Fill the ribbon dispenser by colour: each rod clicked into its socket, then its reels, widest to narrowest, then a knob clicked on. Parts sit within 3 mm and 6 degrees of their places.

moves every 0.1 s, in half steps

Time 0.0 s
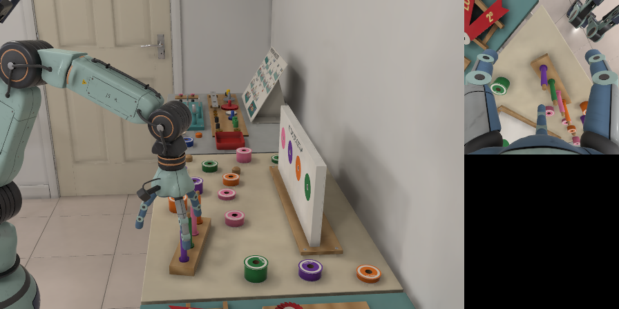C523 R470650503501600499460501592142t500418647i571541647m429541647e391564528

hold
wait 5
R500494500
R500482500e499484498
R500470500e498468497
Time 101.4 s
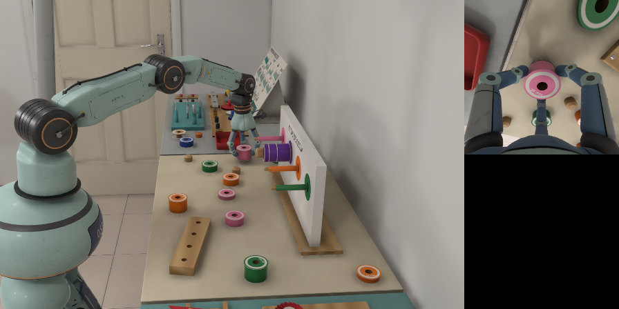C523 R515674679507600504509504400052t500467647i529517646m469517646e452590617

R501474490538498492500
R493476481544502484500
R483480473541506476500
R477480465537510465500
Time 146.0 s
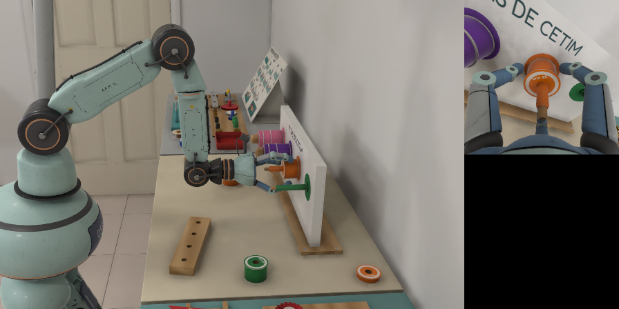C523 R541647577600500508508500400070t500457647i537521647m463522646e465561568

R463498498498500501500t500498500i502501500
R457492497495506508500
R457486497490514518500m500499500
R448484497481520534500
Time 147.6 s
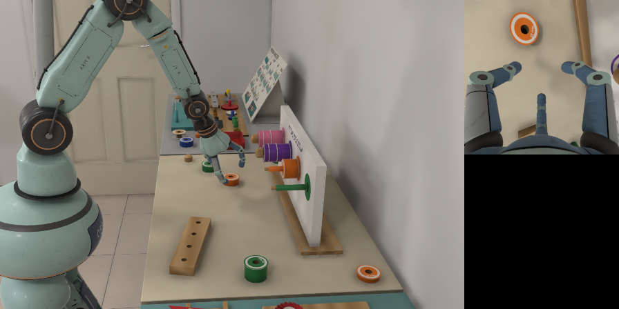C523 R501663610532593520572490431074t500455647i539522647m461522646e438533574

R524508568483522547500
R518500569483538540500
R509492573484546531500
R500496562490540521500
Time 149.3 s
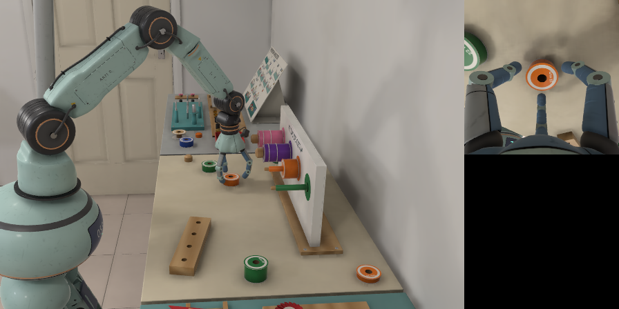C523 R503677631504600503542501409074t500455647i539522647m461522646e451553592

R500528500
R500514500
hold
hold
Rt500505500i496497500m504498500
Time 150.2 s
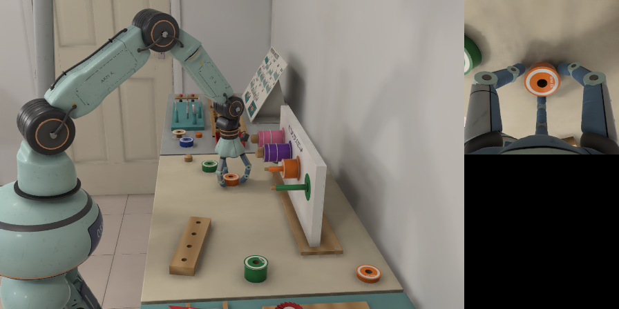C523 R503680631504600503542501409061t500462647i533519647m466520647e452555593

Rt500505500i495497500m504498500
Rt500505500i495497500m504497500
Rt500505500i495497500m504497500
Rt500502499i497498499m502499499
Rt500507498i491495497m508496498
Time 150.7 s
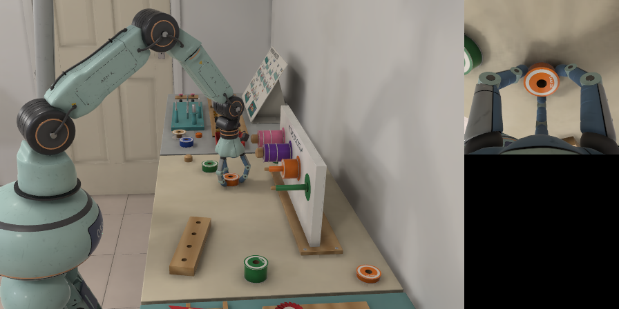C523 R503680631504600503542501409053t500466647i529517647m469518647e452555593

Rt500511496i486491494m514492495
Rt500513496i484491494m516491495
hold
hold
R500486500501498497500
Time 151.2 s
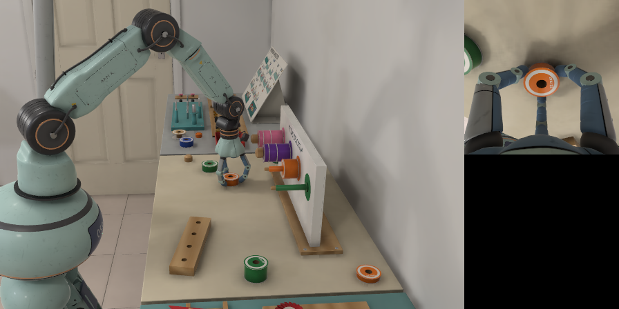C523 R503680631504600503542501409051t500467646i528517646m470517646e452555593

R500474500502494496500
R496472498509482487500
R492476491514470477500
R490480478518466465500
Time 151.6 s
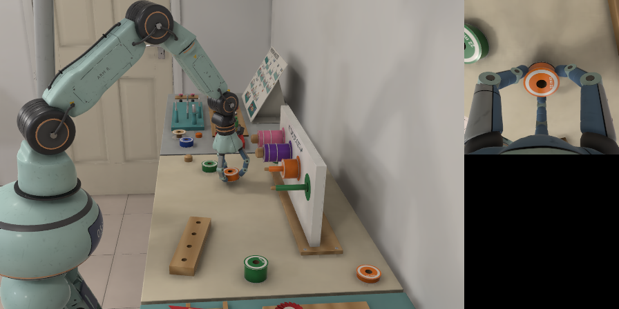C523 R503674630513599510553502415051t500467646i528517646m470517646e448548590

R496482464521468455500
R503482446521482448500
R510482430522500445500
R513480425526516448500
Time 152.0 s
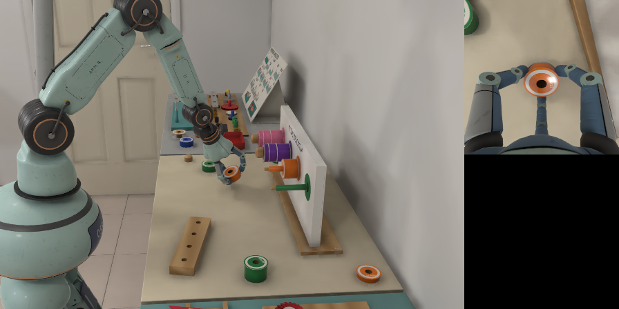C523 R504670620545585529563492423051t500467646i528517646m470517646e443540581

R519480426532528453500
R524478430536534460500
R525476432538536463500
R527474431539536461500
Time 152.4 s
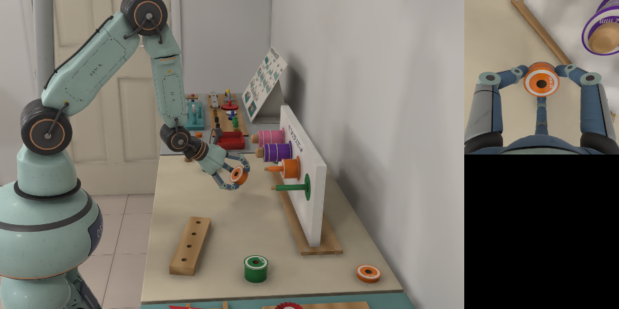C523 R509664604574558533542499409051t500467646i528517646m470517646e449543575

R525470427537536457500
R520464420532534453500
R514458418521530448500
R506456420506526446500
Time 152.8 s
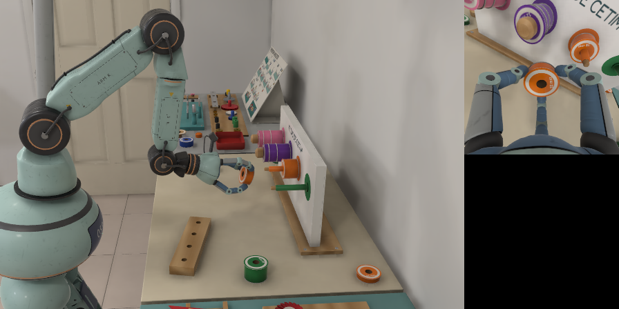C523 R513655587595523523521510403051t500467646i528517646m470517646e460555572

R502456430496524450500
R507466452491518463500
R517480475489512476500
R522490490494506487500
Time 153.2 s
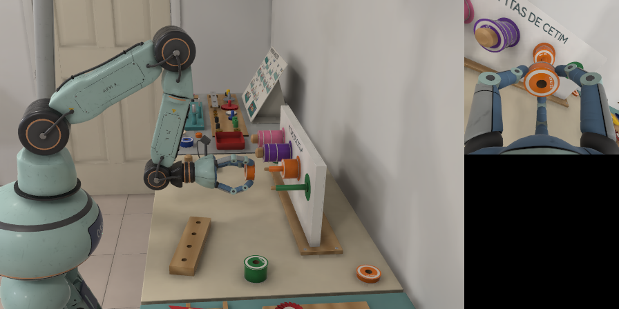C523 R515647575599497510510501400051t500467646i528517646m470517646e466563571

R521498499
R513500501
hold
hold
hold
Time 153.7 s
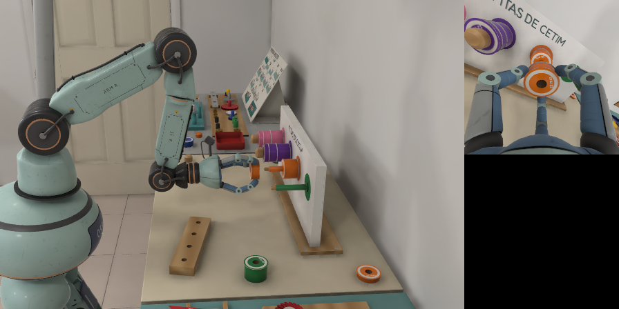C523 R518647575599495509509500400051t500467646i528517646m470517646e466564571

hold
R512500500
R523498502
R530498502
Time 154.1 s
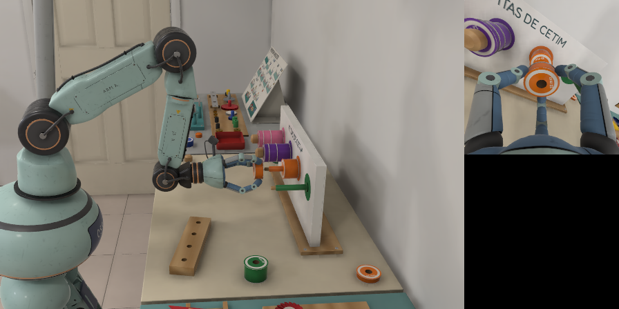C523 R521646576599495509509500400051t500467646i528517646m470517646e466564570

R533500503
R537500502
R539500501
R540502503
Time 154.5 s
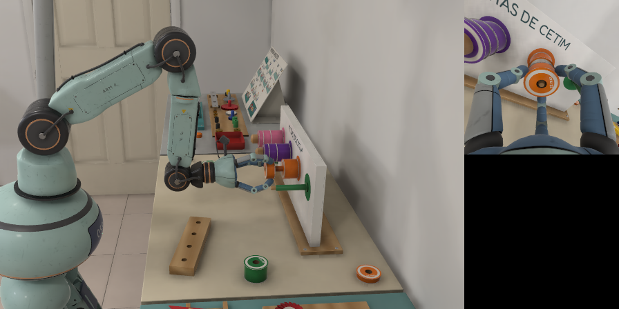C523 R529647576599495509509500400051t500467646i528517646m470517646e466563569

R538502504
R530500502
R518500503
R508500502
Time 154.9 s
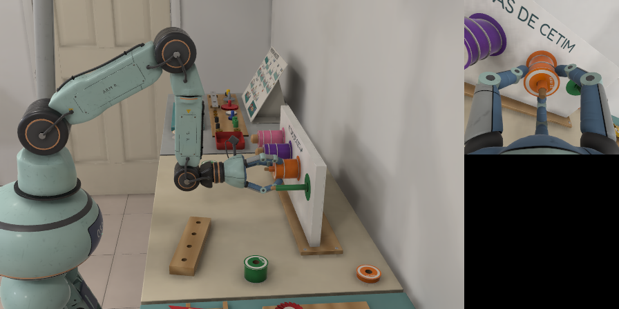C523 R535647577599495509509500400051t500467646i528517646m470518646e467563569

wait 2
Rt500506499i492495498m508495498
R500500500t500499500i499500500m501500500
Rt500498500i502501500m498501500
R500500500t500496500i503502500m497502500
R498500501t500490500i509505500m491505500
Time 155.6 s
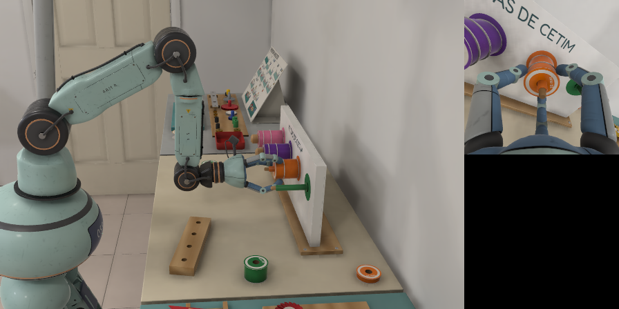C523 R535647577599495509509500400056t500465646i531518647m468519646e466563569

R493500500t500490500i509505500m491505500
R480500499m495503500
R465500497498500501500t500498500i503501500
R461502494492498505500
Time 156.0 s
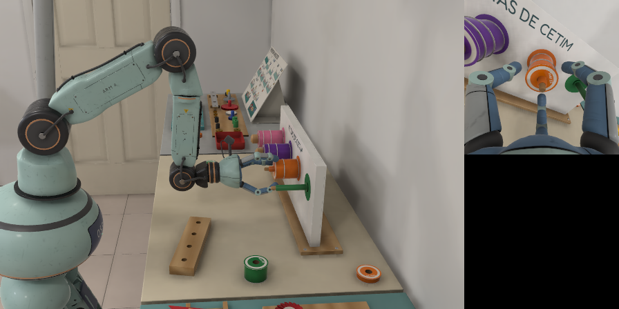C523 R530647576599496509509500400074t500455646i539522647m461523647e466563569

R466504491481498512500
R470506483465498523500
R469506475452496533500
R466504465448494538500
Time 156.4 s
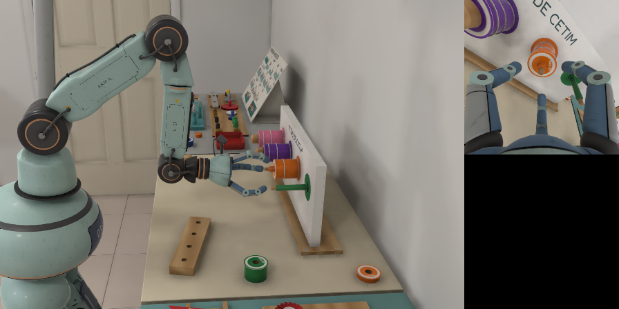C523 R523648573599514510513477404074t500455646i539522647m461523647e461553565

R462500460448492541500
R460496452449492542500
R453492442453492545500
R447488429459494550500
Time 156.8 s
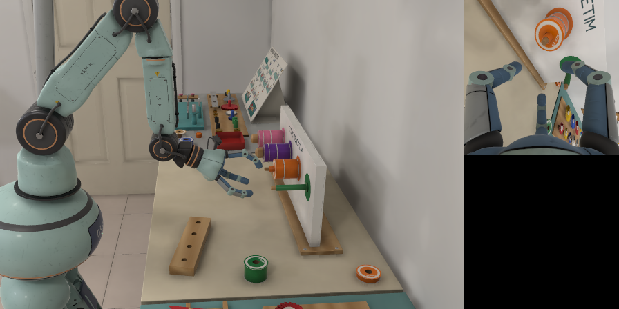C523 R514649562589545504530449420074t500455646i539522647m461523647e444535558

R445482419462494555500
R446472409470496560500
R449466402476496563500
R451460408484490565500
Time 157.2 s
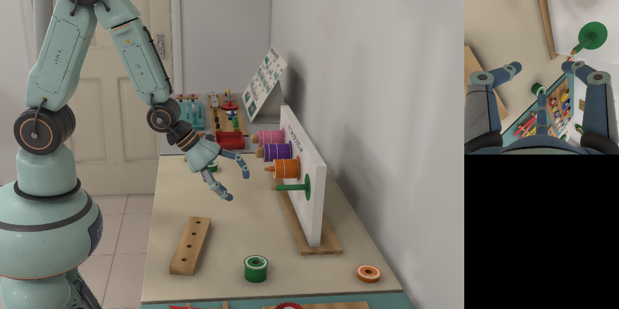C523 R502645542563577492555448435074t500455646i539522647m461523647e419521552

R450456415492484565500
R443456418498476563500
R441460426502470558500
R441468438502468551500
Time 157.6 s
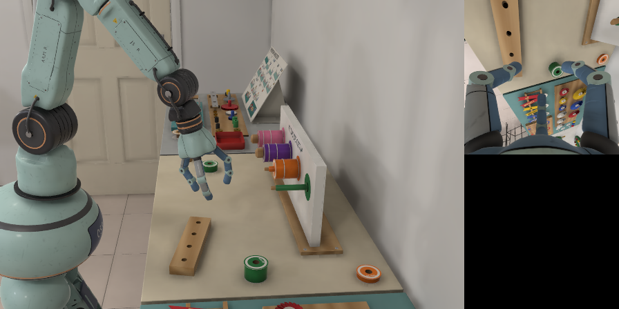C523 R488636525524597496583478450074t500455646i539522647m461523647e411519549

R445480447504470543500
R463496464502478529500
R481508481502488518500
R493510493
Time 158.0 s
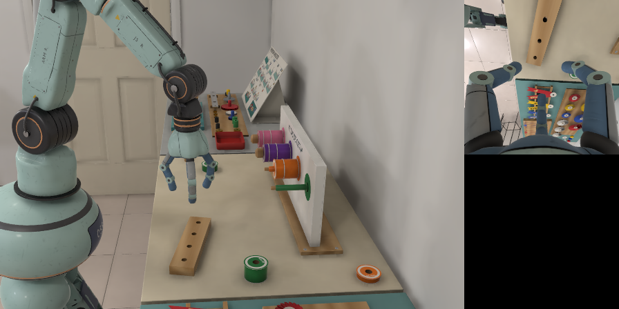C523 R479634517501600500594499465074t500455646i539522647m461523647e414520546

hold
hold
hold
B504500500
